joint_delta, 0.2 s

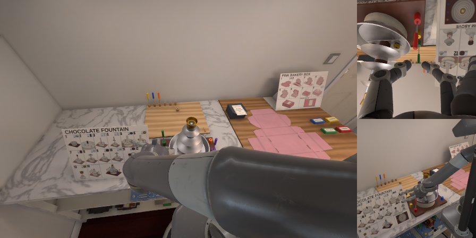R joints -36 -10 30 144 -73 48 11, 361 262 216, 69 0 -72, 1 100 1, 25, tips 0 -25 176, 30 124 157, 0 23 178, -30 125 157. Torso joints 757. Base. Camera 21 160 768, 70 3 -71, 4 -100 0

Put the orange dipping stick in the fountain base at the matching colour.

R501512504505480498525501t500500500i500500501m500500500r500500500 T515
